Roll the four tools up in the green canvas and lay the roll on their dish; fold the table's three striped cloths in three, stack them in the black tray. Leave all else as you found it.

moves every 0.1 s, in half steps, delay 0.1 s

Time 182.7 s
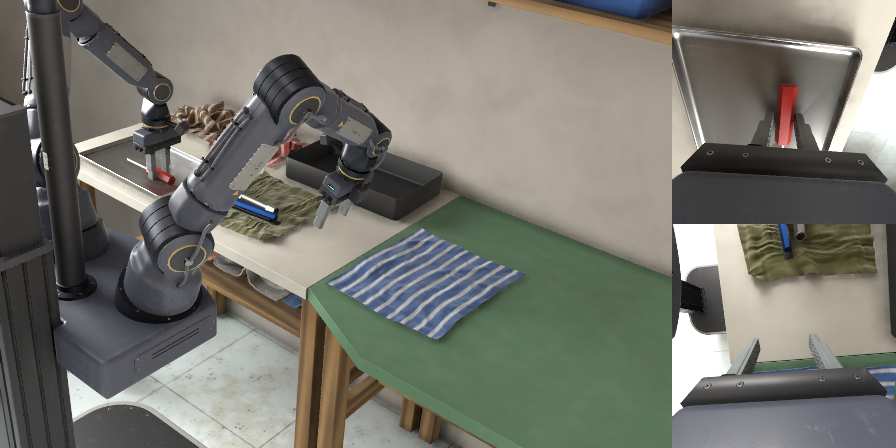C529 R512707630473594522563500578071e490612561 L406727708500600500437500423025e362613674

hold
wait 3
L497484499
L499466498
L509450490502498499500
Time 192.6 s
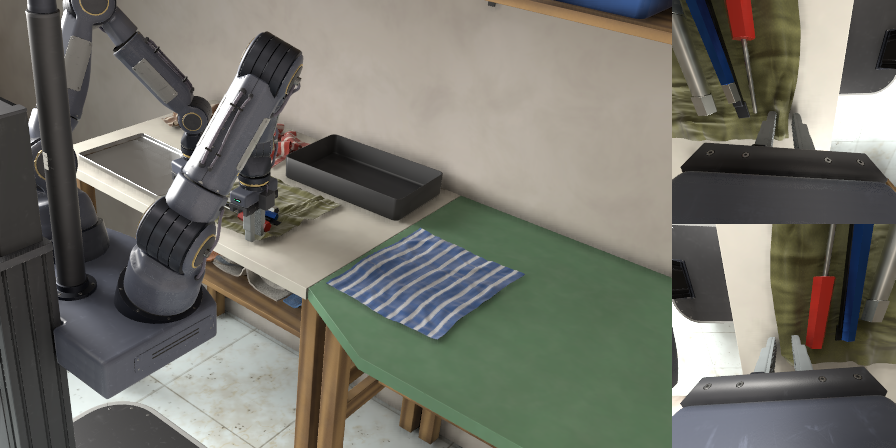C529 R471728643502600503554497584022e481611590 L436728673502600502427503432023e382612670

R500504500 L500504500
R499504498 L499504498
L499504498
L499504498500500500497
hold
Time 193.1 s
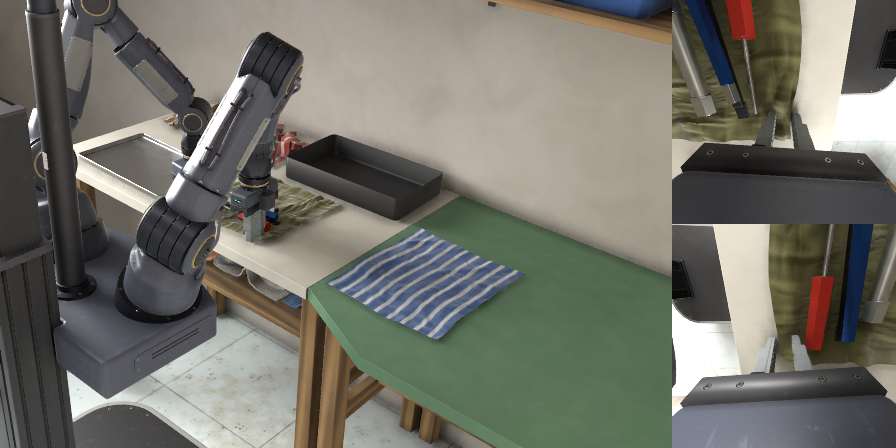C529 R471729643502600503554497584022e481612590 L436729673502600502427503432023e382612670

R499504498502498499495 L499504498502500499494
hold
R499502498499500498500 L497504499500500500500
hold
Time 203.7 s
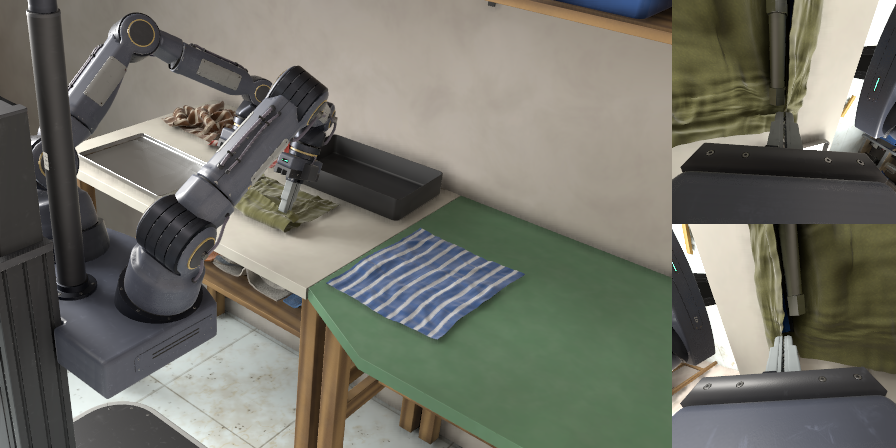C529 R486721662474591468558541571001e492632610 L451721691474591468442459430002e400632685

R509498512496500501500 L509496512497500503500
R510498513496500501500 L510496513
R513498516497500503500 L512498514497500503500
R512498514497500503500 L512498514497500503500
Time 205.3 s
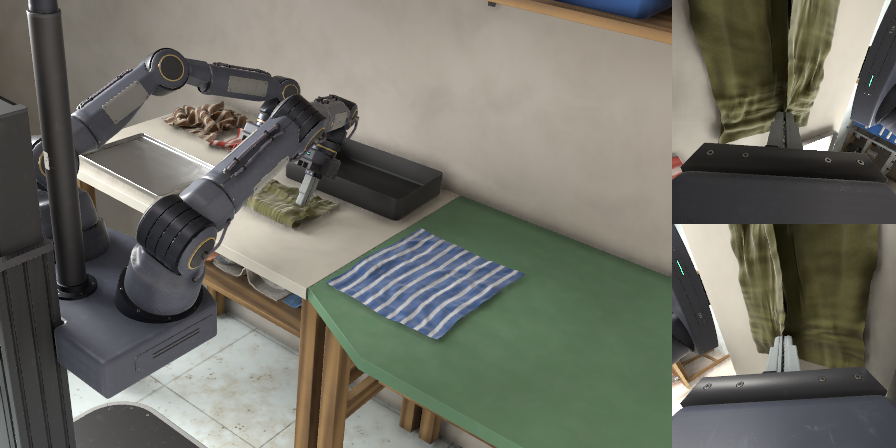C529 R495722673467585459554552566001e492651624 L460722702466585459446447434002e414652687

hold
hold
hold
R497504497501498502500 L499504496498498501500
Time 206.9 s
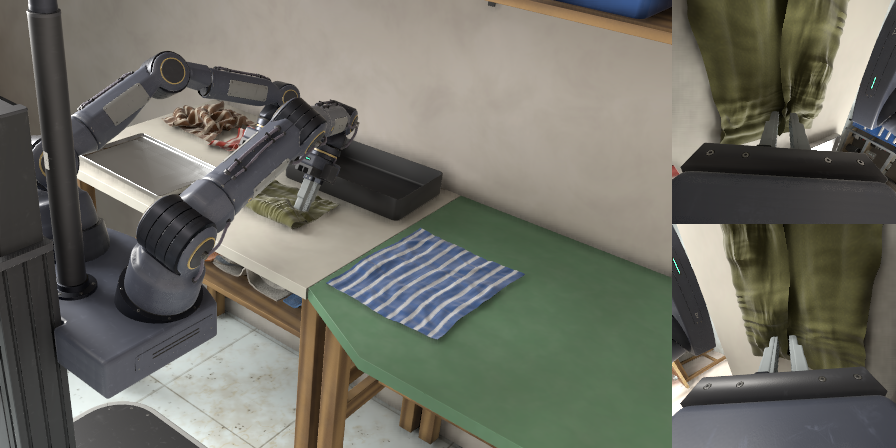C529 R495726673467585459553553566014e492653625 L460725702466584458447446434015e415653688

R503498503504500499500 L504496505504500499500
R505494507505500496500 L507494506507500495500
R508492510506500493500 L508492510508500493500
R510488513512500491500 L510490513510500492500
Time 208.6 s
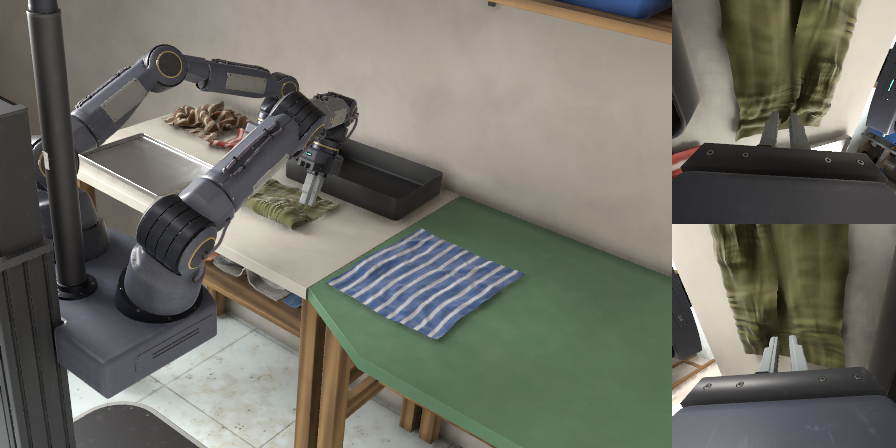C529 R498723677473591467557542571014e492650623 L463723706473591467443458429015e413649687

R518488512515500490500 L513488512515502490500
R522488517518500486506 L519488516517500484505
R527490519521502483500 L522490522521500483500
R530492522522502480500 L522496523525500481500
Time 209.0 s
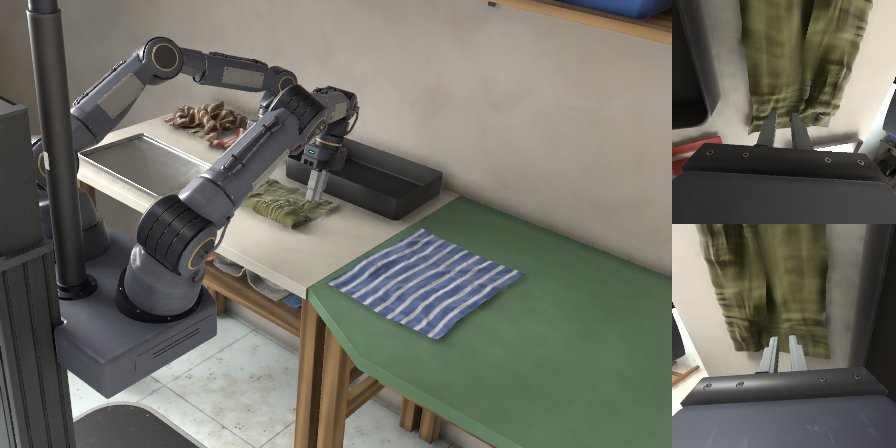C529 R503721680482596478560529574020e492645621 L467721709482596477440471426020e411645686

R532498522523500482500 L522500523525500481500
R527504519521500483500 L520504522521500483500
R524506516518500486500 L518506519516500485500
R519506514514500488500 L515504516513500488500
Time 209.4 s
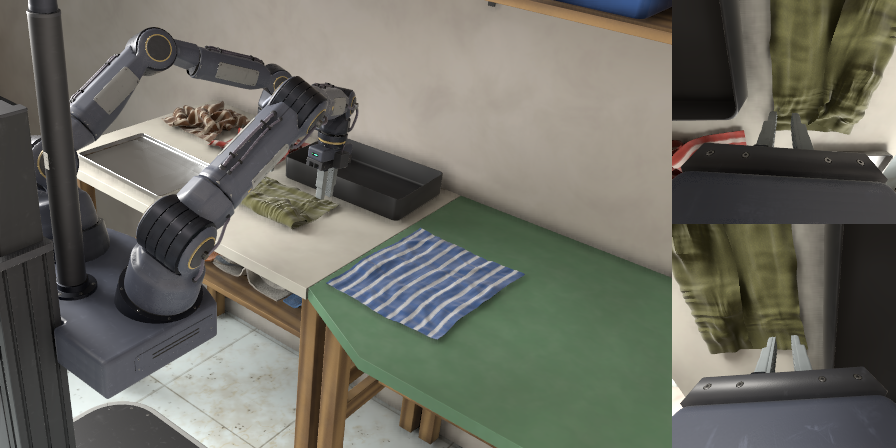C529 R509722685494600493563509577020e492640617 L472722714494600493437491423020e409639684

R514506509510500492500 L509506512510500492500
R509504505507500495500 L507504506509500494500
L501502504505500496500
R500500500502500499500 L500498500
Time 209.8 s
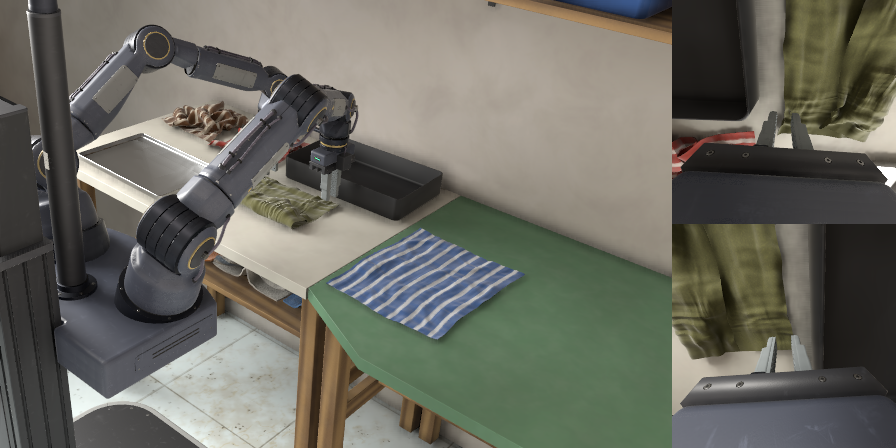C529 R512723687499600499563501578020e492638615 L474723717499600500437500423020e408638684

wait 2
R499498498
hold
L497500499
R500504500500494500500 L497504497498498501500
R501510504498490501500 L495510493499496503500
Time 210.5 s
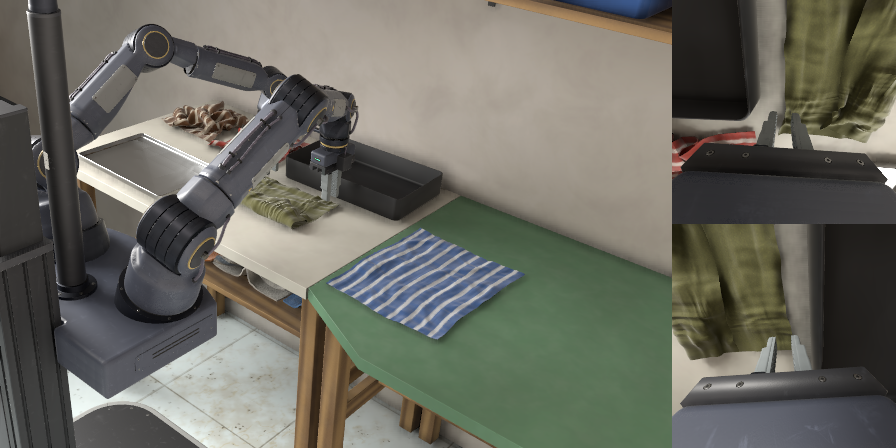C529 R512723687499600500563500578020e492638615 L474723717500600500437500423020e407637684

R502514506498486501500 L497514493499494503500
R501514504498486501500 L496516491498492501500
R503512503497486499500 L495514493496492501500
R501510502497488499500 L495510493
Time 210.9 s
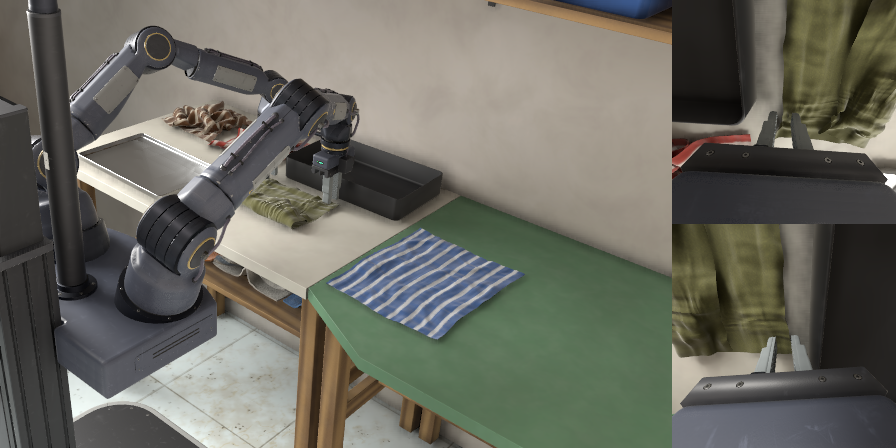C529 R513726688499600499556502583020e493641617 L473726716499600499440498420020e408638684

R501508502498492501500 L498508494498496501500
R500504500500494500500
R500502500
R498498501500500500500
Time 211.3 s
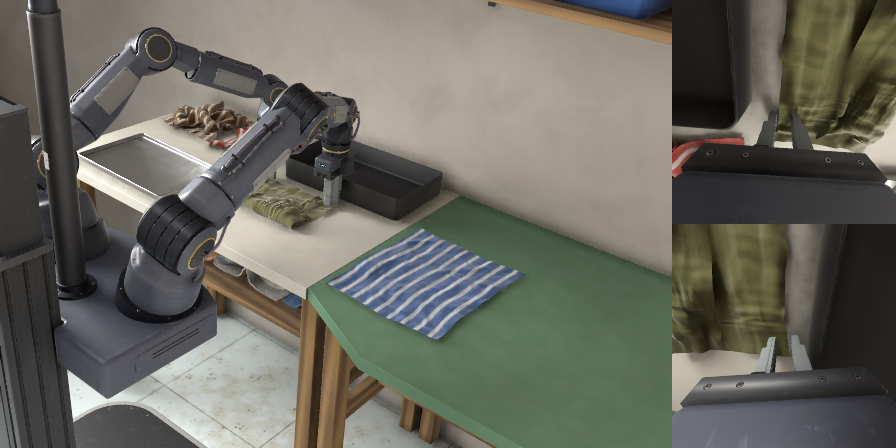C529 R513728689499600497550503586020e493644619 L473728715498600497443496418020e409639685

hold
L499500498
hold
R499502496 L499502498
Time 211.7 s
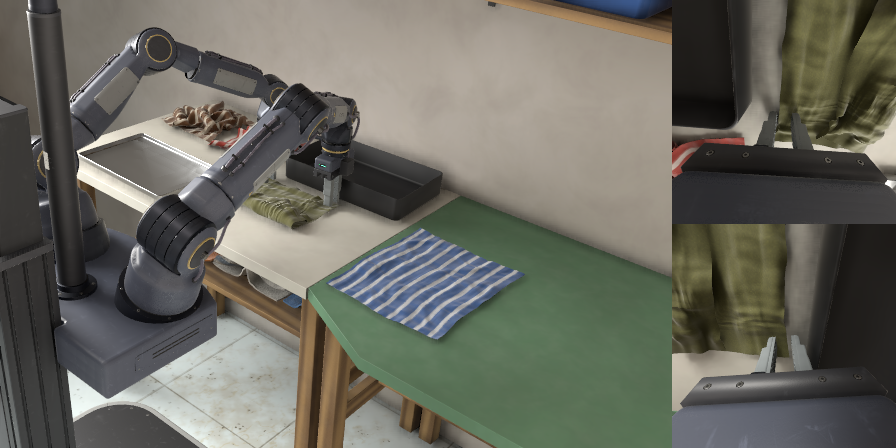C529 R513728689499600497550503587020e493644619 L473728715498600497443497418020e409639685

R499504496501500502500 L499502498
R499506498 L497504499
R499504498 L497504499
R499506498 L497506499
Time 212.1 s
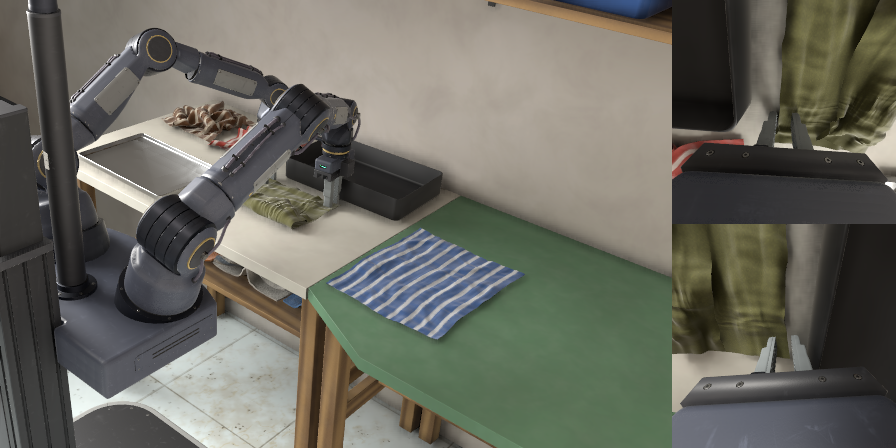C529 R513729689498600497550503587021e493644619 L473729715498600497443497418020e409640685

hold
hold
R499506498500500500496 L499504498501500502497
hold
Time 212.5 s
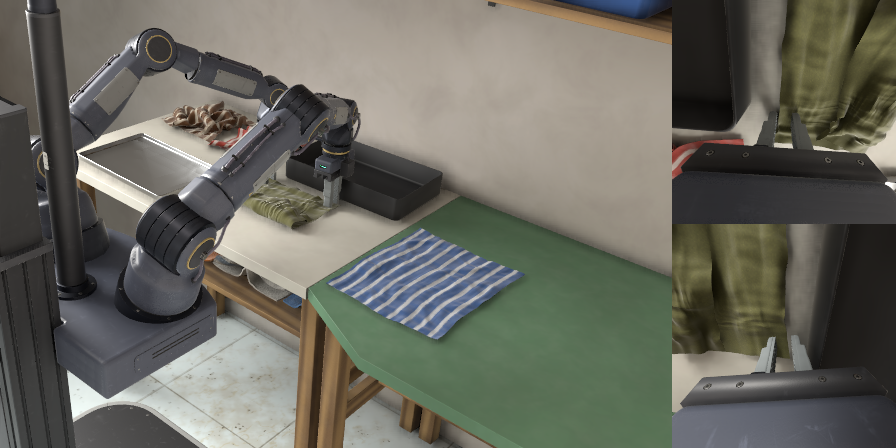C529 R513729689498600497550503587021e493644619 L473729715498600497443497418020e409640685

R499504498500500500492 L499504498500500500500
L497504499500500500493
hold
L497504499500500500500
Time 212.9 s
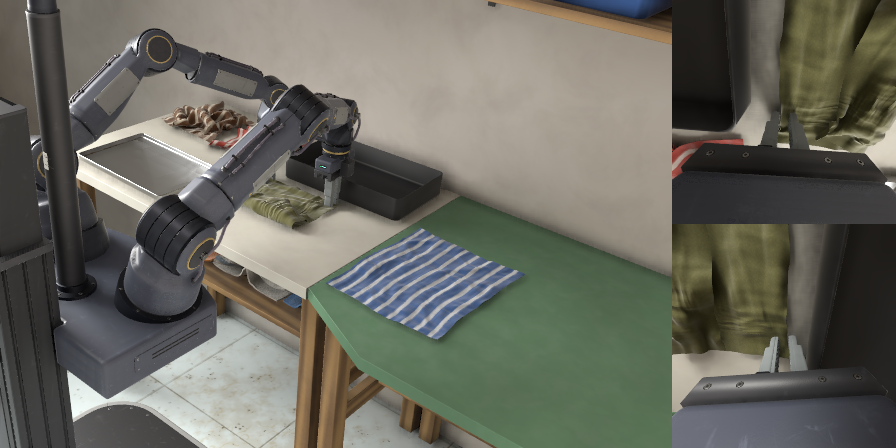C529 R513729688498600497550504586013e493644619 L473729715498600497443496418013e409640685

R499504498500498500493 L497504499500500500493
R499504498500498500493 L497504499500500500493
R500504500500500500495
hold
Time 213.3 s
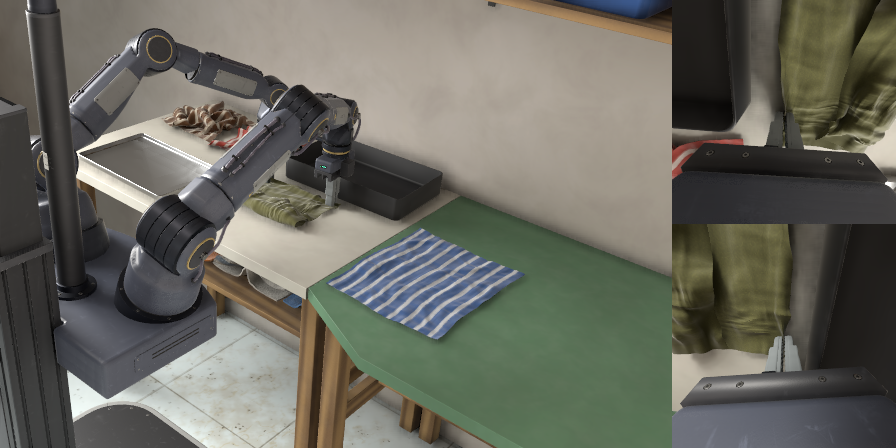C529 R513729688498600497549504587003e493645619 L473729715498600497443496418004e409640685

hold
hold
hold
hold
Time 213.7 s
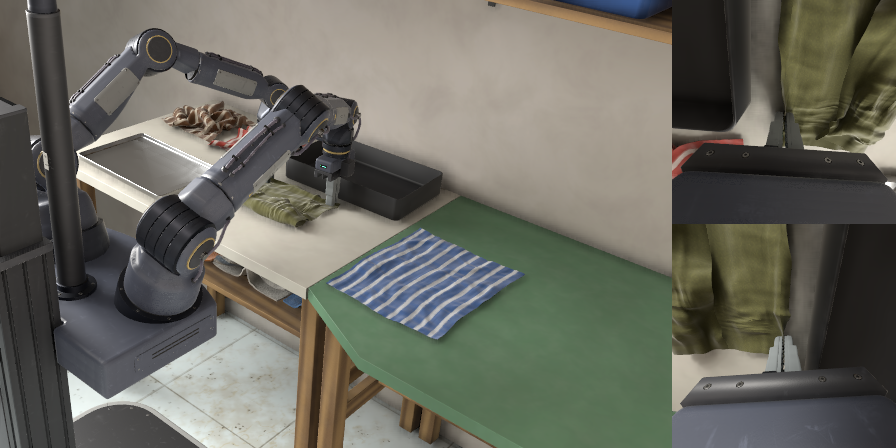C529 R513728689498600497550504587002e493645619 L473729715498600497443496418004e409640685

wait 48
R497496497501502497500 L497498499
R496490495 L497490497502502499500
R495480493503504497500 L495480493502504499495
R492474490504506499500 L494474491503504497500
R491468488504506499500 L492474490
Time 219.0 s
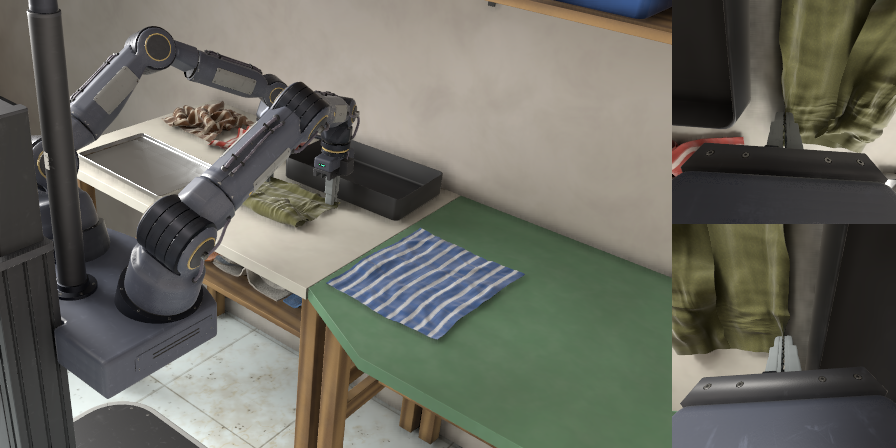C529 R513727688499600498551502586002e493642618 L473727714498600498442497419003e408638684

R488468487502506499500 L491472488502502499500
R488466487 L490472487502502499500
R488468486501504497500 L490472487502502499500
R486470482501504497500 L488474486502502499500
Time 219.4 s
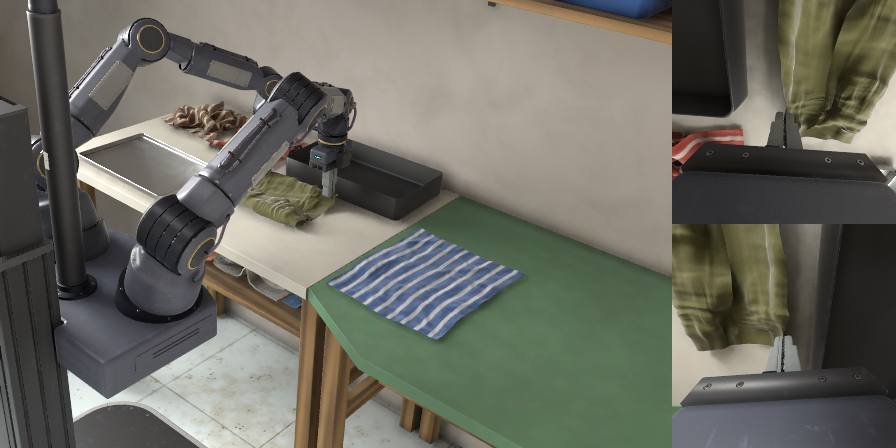C529 R511720686500600500555500584002e492636614 L471721712499600499440499420002e405633682

R486470482504506499500 L488476486503502497500
R484472483504504499500 L488476486503502497500
R484474481503504497500 L487478484503502497500
R483476479503504497500 L486480482504502499500
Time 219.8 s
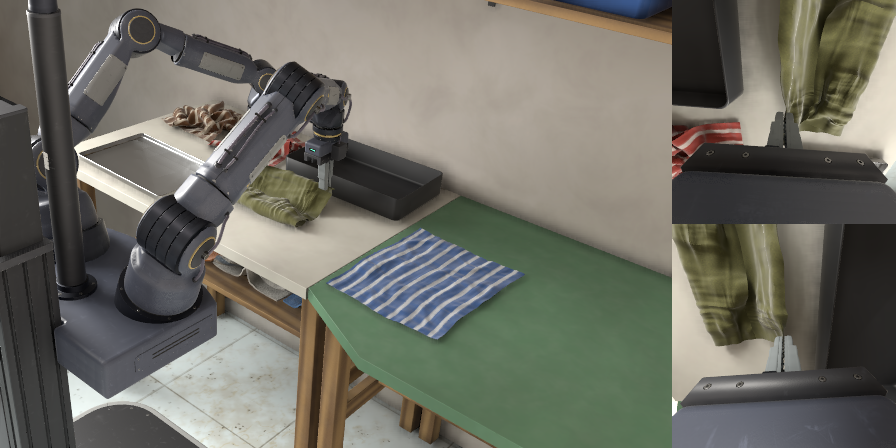C529 R508714682501600502558498582002e490630609 L469716709501600501439502421002e401628680

R482476477504506499500 L484480483504502499500
R480478476504504499500 L484482481505502496500
R480482476505504496500 L484484481505502496500
R479484474 L483486479505502496500
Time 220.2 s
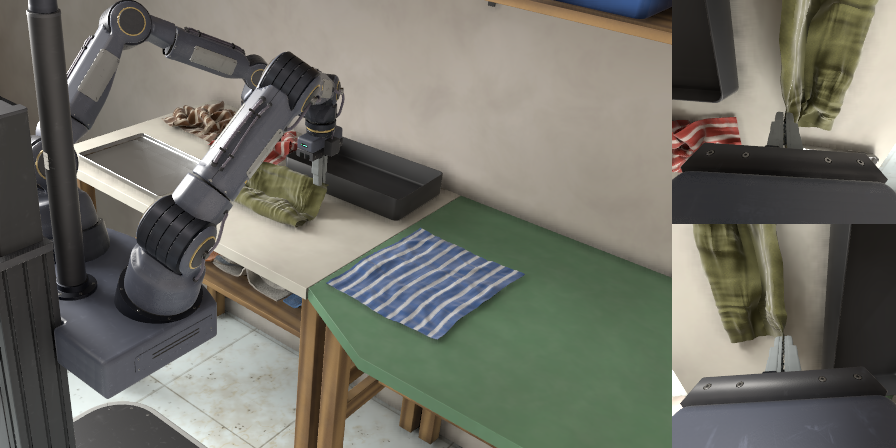C529 R504710678503600504560495580002e488623603 L466713706503600504438505422002e396623678

R479486474503502497500 L483486479
R479488474506502498500 L483488479503502497500
R478490472506502498500 L483490479505502496500
R477492470503502497500 L482492477
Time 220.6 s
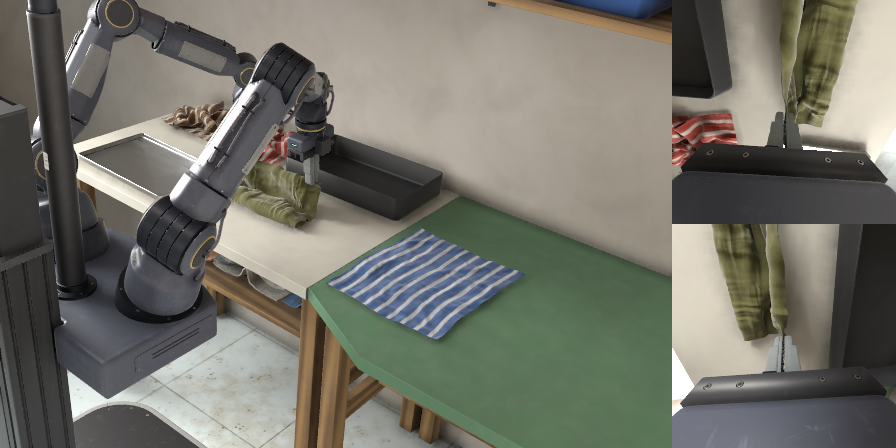C529 R500707673506600507561491578002e485618597 L462710702506600507437509422002e392618675

R478494472503504497500 L482494477504500499500
R478498472505502496500 L483498479505500496500
R478502472505500496500 L482500477505500496500
R478504472505500496500 L480502478505500496500
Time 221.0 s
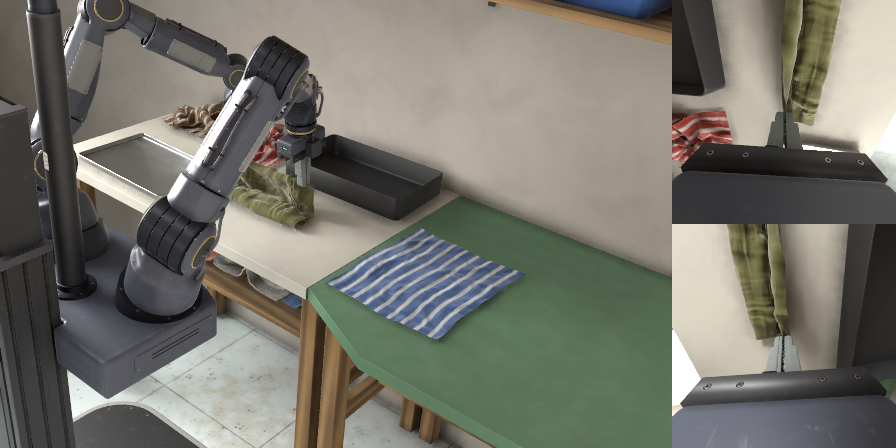C529 R496706667509599510562487577002e483613591 L459709697508599510437513423002e387614672

R478508472505500496500 L480504478505500496500
R479510474 L483506479505500496500
R479510474503500497500 L483508479505500496500
R479512474505500496500 L482510477505500496500
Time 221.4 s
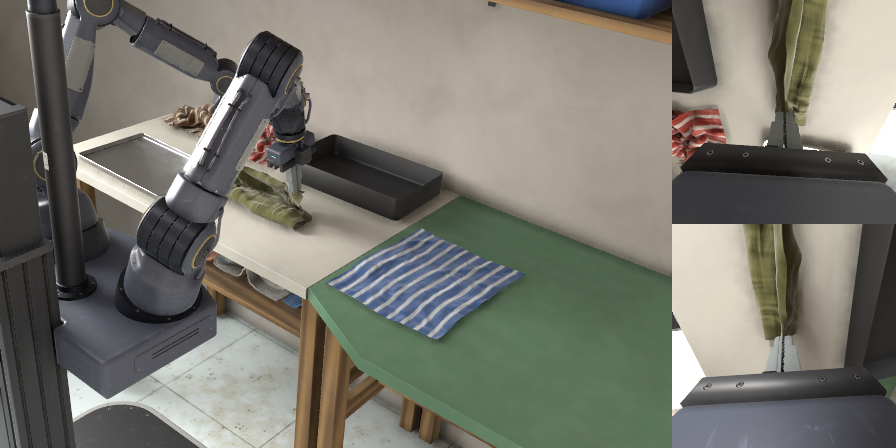C529 R491708662511598513562483577002e480610586 L455710693511599513438517424002e384611669

R480512476505500496500 L482510477
R480516476506500498500 L483512479504500499500
R482520477506500498500 L484516481505500496500
R482520477505500496500 L483516479505500496500
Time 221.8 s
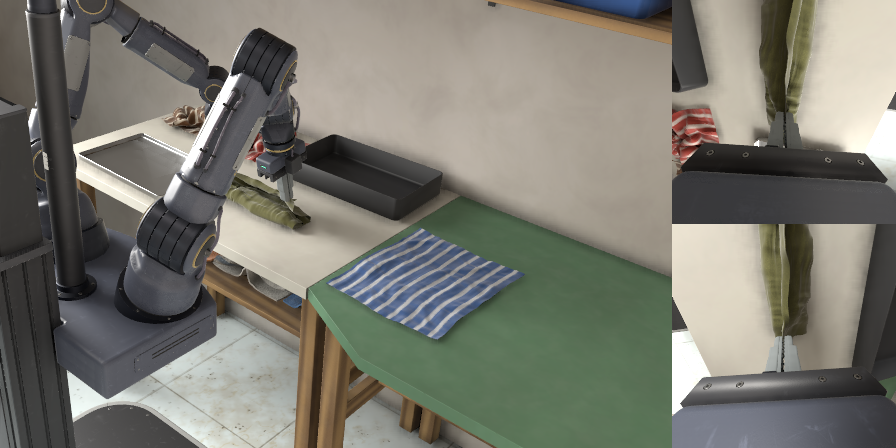C529 R487711657514598516562479576002e478608583 L452713689513598516438520424002e382609666

R480518478503500497500 L483514479505500496500
R482516477503500497500 L484512481
R483514479503500497500 L484512481503502497500
R485510484504500499500 L487508484504500499500
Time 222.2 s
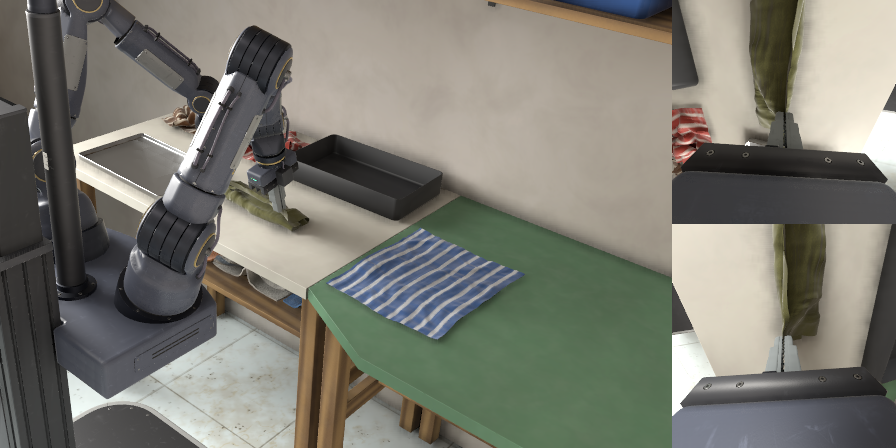C529 R484715652516597519561475575002e476607582 L449716685516597519439525425002e381608664

R490508487504500499500 L490504487504500499500
R494506490 L492502490
R493502492501500497500 L493502492501500497500
R496500495
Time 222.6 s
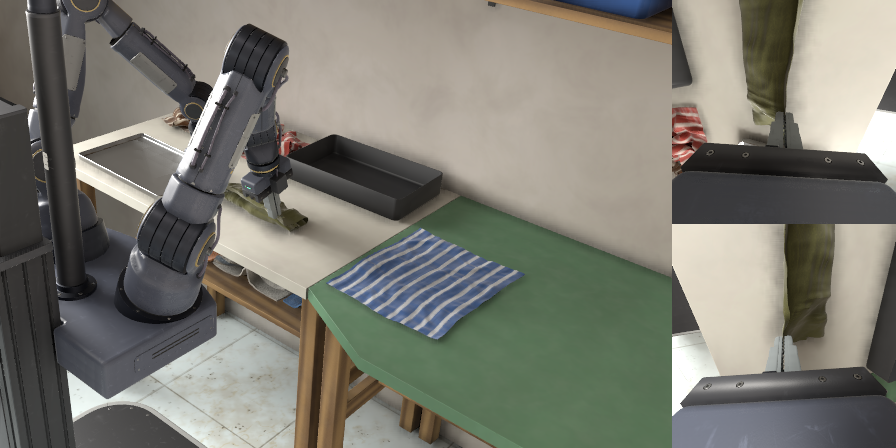C529 R481717649517596521561473575002e475606581 L446718682517596521439527425002e380607662

hold
hold
hold
R497510497499500503500 L497510497501500502500
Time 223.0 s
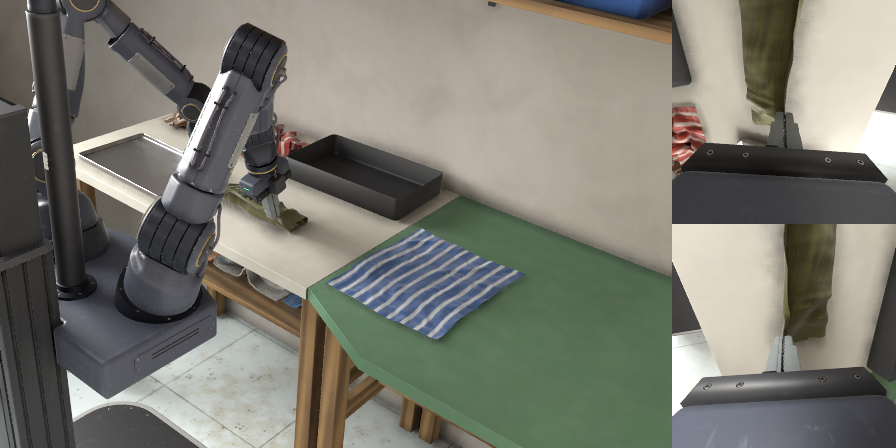C529 R481717649518596521560472575002e474606581 L446718681518596521439527425002e380607662

R496520495497500503500 L496518495499500503500
R497526497495502504500 L496524495495500504500
R497526499494502507500 L497526499493500505500
R500526500492500507500 L501526502492500507500
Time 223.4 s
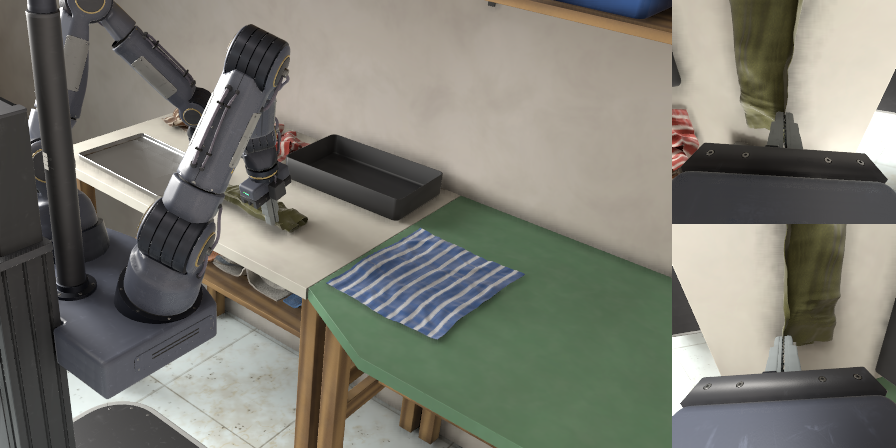C529 R480722648515597519562476575002e475607584 L445722681515597519439524425002e382608663

R503522503493498505500 L503522503493500505500
R503516503495500504500 L503516501495500504500
R501512502497500503510 L501512502497500503510
R500506500 L501506502
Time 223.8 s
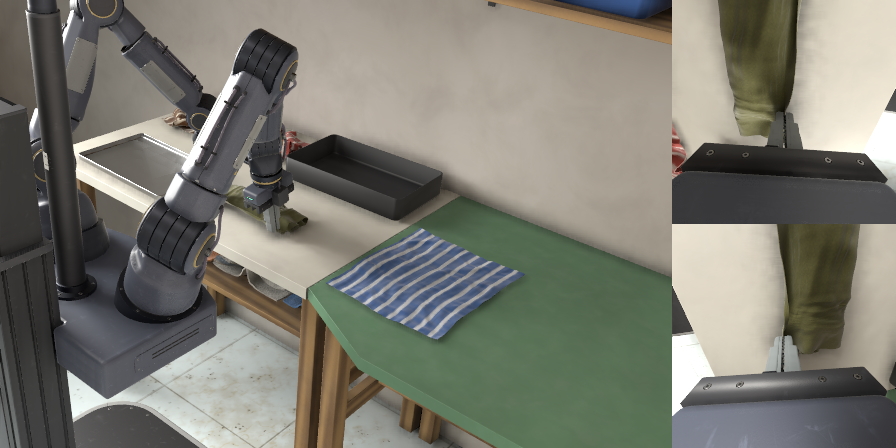C529 R481726649511598514562482576002e478610589 L446726682511598514438518424002e386611666

R500502500498500501500
hold
hold
hold
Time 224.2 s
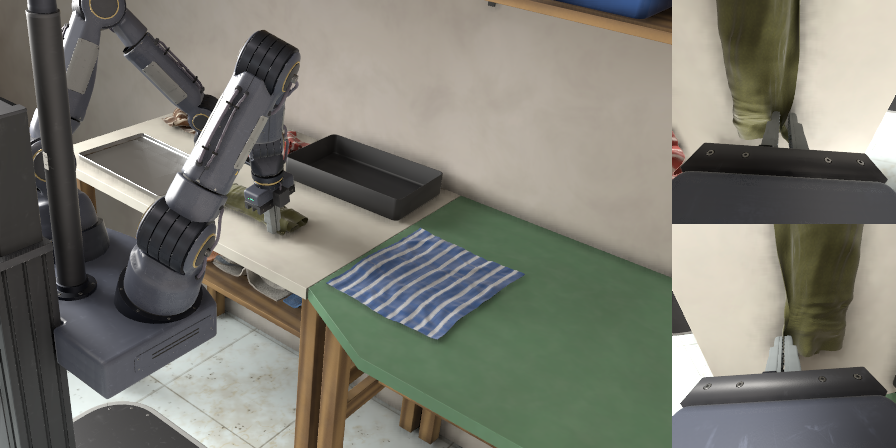C529 R481727649510599513562483576002e479611590 L446727682511598514438518424012e387612667

hold
hold
L499498498500500500503
R497498499
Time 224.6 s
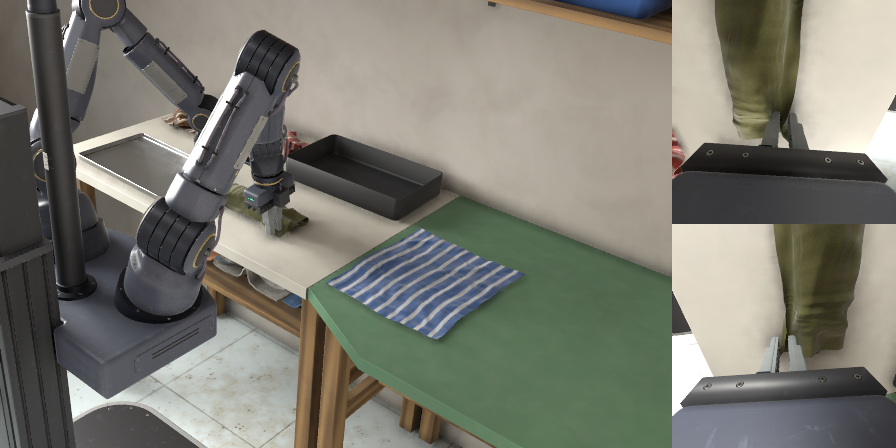C529 R481727649511599513562483576012e479611590 L446727682511598514438518424012e387612667

R497498497 L497498497
R496498495 L496498495
R494498491502500499503 L493498492500500500497
R491496488 L491498488
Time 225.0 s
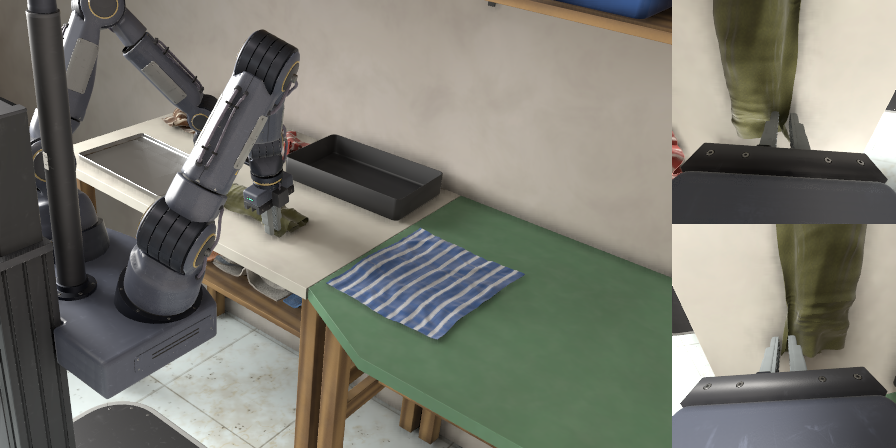C529 R481727649511599513563483576012e479610589 L446727681511598514438518424015e387611667

R488494487500500500500 L488494487
R490490487 L490490487
R491486488 L491486488500500500509
hold
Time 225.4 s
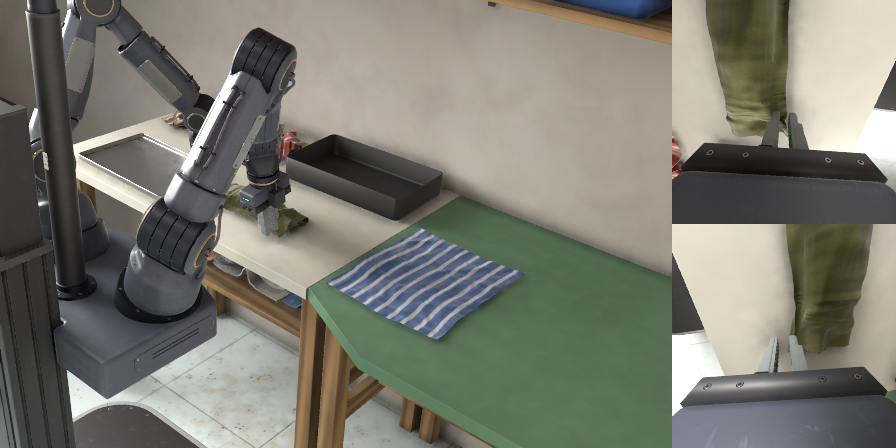C529 R479725646511598514563483576015e478609587 L444726679511598514438518424012e385610666

hold
L500498500
R499498498
hold
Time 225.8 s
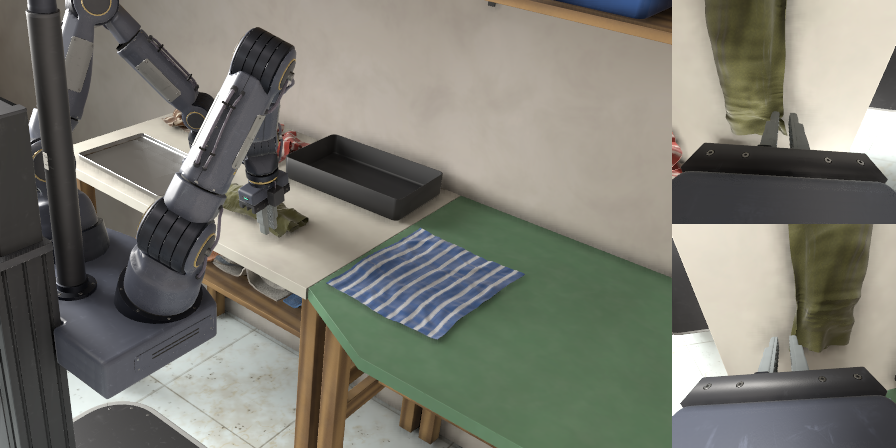C529 R479725646511599513563483576015e478609586 L444725679511598514438517424014e384610665

hold
hold
R500490500500500500503 L497490499498500501504
R500480500498500501510 L496480501496500501511
R504472499496500501500 L495472504496500501500
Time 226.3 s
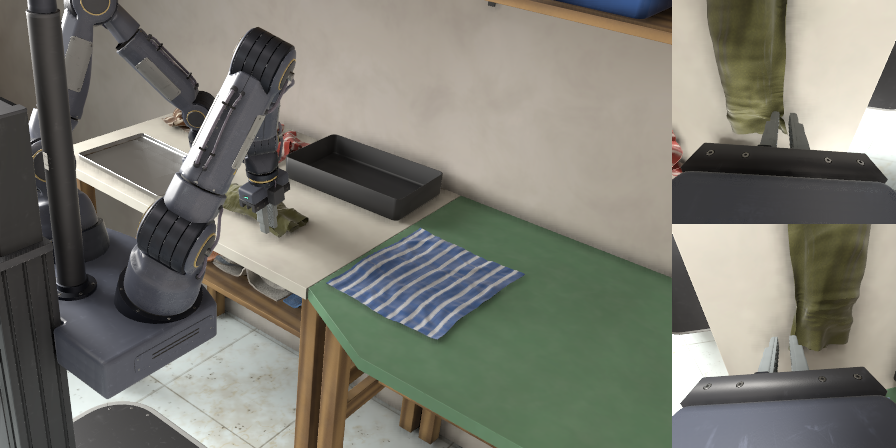C529 R479723646511599513563483576015e478608586 L444723679510599513438517424014e384609665

R507470501495500504535 L497470508494500502536
R518472512493500505500 L500472517493500505500
R525482520490498508540 L506482526490500508532
R531492524490500508529 L511492532490500508500
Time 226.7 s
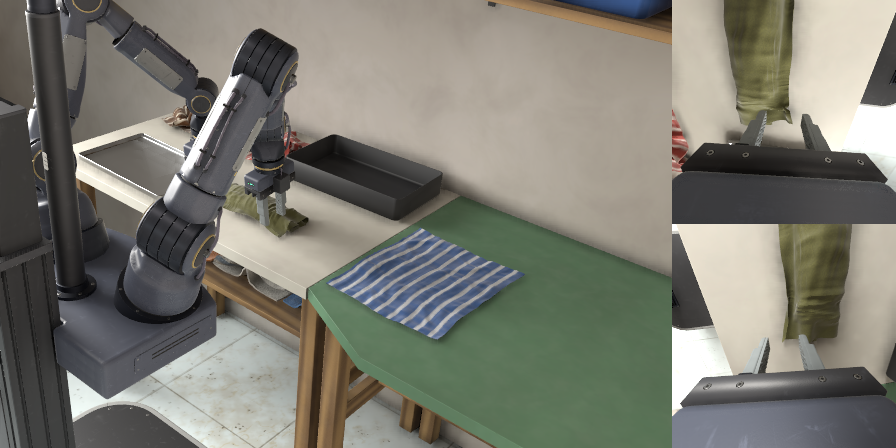C529 R481718648508599509563488577049e479608583 L443718681508599509437512423057e380609666

R533496528491500506534 L514496535491500506526
R526500526493500505500 L513500532493500505500
R524502523495500504515 L512502530493500505515
R520506518495500504500 L510506520495500504500
